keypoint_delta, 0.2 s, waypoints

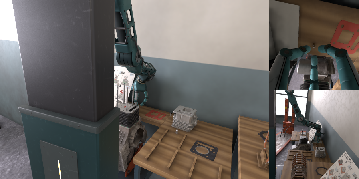R 43 426 988, 0 100 0, 64 0 -77, 24, tips 0 -20 152, 17 10 152, -18 10 153. Base. Camera 485, 1 32 95, 100 -4 0

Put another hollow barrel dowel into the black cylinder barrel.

R500500500498500504503500497t500500500i500500500m500500500 B500500500
